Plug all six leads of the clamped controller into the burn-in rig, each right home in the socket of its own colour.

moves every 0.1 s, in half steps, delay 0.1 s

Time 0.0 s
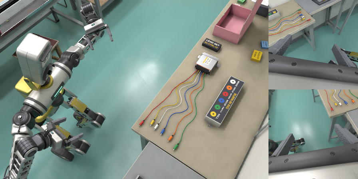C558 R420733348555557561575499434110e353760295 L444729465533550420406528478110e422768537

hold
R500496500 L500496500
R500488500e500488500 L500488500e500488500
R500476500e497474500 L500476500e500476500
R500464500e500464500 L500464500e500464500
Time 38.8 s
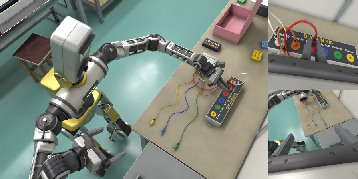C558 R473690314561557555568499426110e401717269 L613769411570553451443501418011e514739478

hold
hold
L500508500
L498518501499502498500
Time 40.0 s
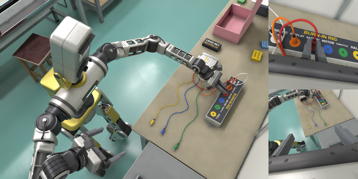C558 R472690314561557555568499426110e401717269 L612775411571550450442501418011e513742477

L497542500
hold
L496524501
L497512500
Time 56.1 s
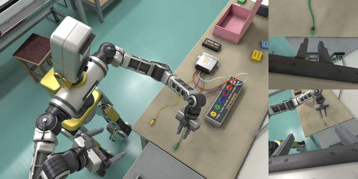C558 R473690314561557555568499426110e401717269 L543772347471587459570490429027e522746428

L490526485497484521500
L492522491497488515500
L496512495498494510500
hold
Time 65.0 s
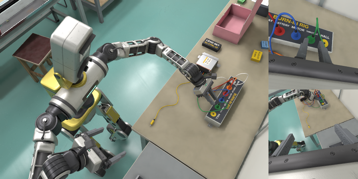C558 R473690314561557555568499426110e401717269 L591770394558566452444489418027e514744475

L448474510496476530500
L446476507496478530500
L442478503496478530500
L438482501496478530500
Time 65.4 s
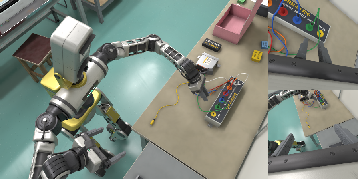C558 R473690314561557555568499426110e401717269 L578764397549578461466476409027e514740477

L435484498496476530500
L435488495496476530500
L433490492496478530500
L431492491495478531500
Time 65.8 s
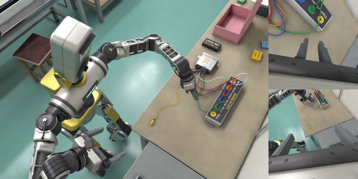C558 R473690314561557555568499426110e401717269 L566761396540585465485469406027e515739476

L431494488496476530500
L432496485496476530500
L430500483496478530500
L432502485496478530500
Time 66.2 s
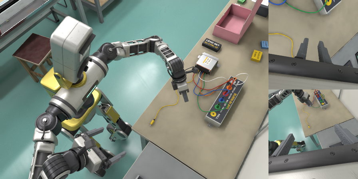C558 R473690314561557555568499426110e401717269 L549760393524592469512465407027e517740473

L432504482496476530500
L435508479495476531500
L436510481495478531500
L439512481496478530500
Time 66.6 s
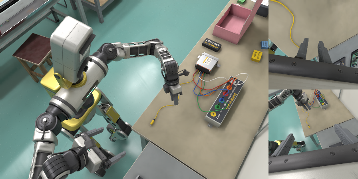C558 R473690314561557555568499426110e401717269 L537761390511594469532467411027e517742470

L441514480496476530500
L443518480498476531500
L449520481496478530500
L452524481496478530500
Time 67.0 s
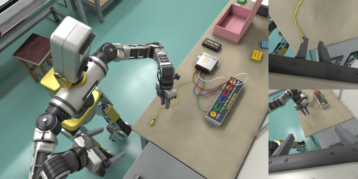C558 R473690314561557555568499426110e401717269 L523765385494594467556476421027e517747466

L455524481496476530500
L460526481496476530500
L467530483496478530500
L473532487495478528500
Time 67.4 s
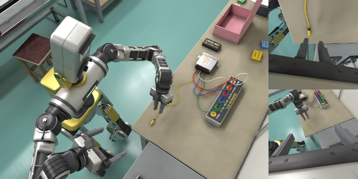C558 R473690314561557555568499426110e401717269 L515770382482591463571486431027e515751466

L480530489495480525500
L488526492497482521500
L492522494497486515500
L496514498498492510500
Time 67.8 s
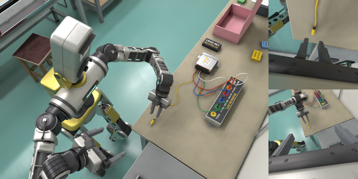C558 R473690314561557555568499426110e401717269 L512776380472586457581498442027e511756467

L499506498
hold
L500500500
hold
L499506498
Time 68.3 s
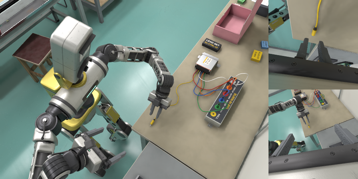C558 R473690314561557555568499426110e401717269 L511777379470585456583500444027e510757468

L495520491
L491534487
L490544485
L492544488
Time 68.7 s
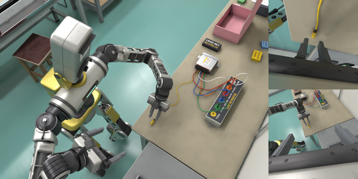C558 R473690314561557555568499426110e401717269 L510783377470585456583500444027e508760467

L495538491
L496528495500502500500
L497518497
L500508500
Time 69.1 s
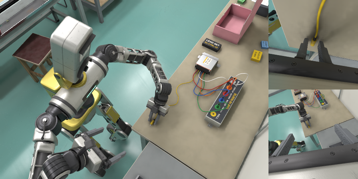C558 R473690314561557555568499426110e401717269 L509789376470585456582500443027e507762467

hold
hold
L500502500500500500473
hold
hold
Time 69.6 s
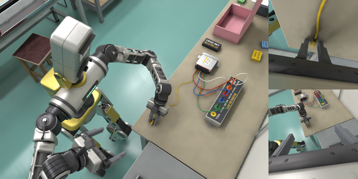C558 R473690314561557555568499426110e401717269 L509790376470585456582500443012e507762467

hold
hold
hold
L503492503502504493500
L508480506502508487500
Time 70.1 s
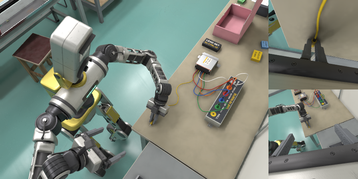C558 R473690314561557555568499426110e401717269 L509790376470585456582500443011e507762467

L515466511503514482500
L519458516502518477500
L528454521503520473500
L536454524504522470500
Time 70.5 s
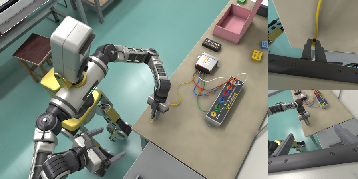C558 R473690314561557555568499426110e401717269 L512782378478589461574489434011e510758467

L542456527504524470500
L546460529504524470500
L552462529502524469500
L556466528502522469500
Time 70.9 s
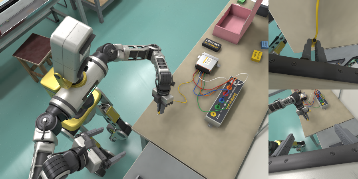C558 R473690314561557555568499426110e401717269 L521773384492594465558476422011e514751468

L559470526504522470500
L562472523504522470500
L565476521502524469500
L565480521502524469500
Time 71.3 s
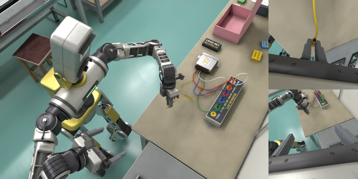C558 R473690314561557555568499426110e401717269 L534767390508594467538467413011e515745471

L564484516504522470500
L566486512504522470500
L566488506502522469500
L566492504502524469500
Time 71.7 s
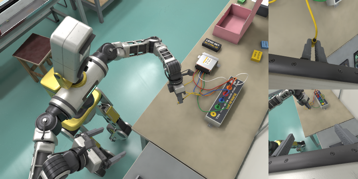C558 R473690314561557555568499426110e401717269 L548763393523592467514463408011e515742474

L564496501502524469500
L563498496502522469500
L560500493502522469500
L558502487504522470500
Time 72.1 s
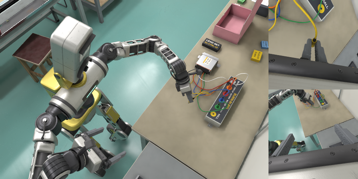C558 R473690314561557555568499426110e401717269 L562763392537585463490464407011e515741475

L555504484504524470500
L552504481502524469500
L548508480502522469500
L546510477502522469500
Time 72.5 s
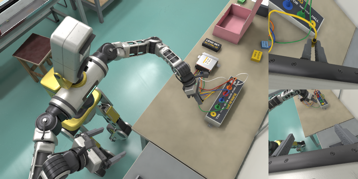C558 R473690314561557555568499426110e401717269 L575764388549576457464473411011e515742473

L544510475502524469500
L542510475502524469500
L536512474502522469500
L530512474502522469500
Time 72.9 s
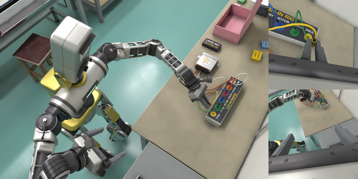C558 R473690314561557555568499426110e401717269 L584766383557564449444485418011e515745471

L524510479502520472500
L520510483503518476500
L515508487503514482500
L509504492501510486500
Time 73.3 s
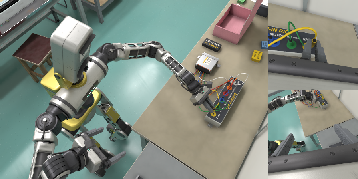C558 R473690314561557555568499426110e401717269 L588768379561555442432498426011e515747470

L505502496501506492500
hold
hold
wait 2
L497510500
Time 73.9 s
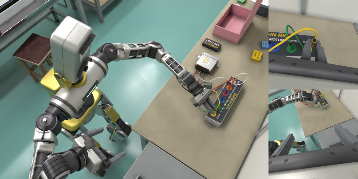C558 R473690314561557555568499426110e401717269 L589769378561553441430500428011e515747470

L497520500
L499522498
L501516502498500501500
L502510506
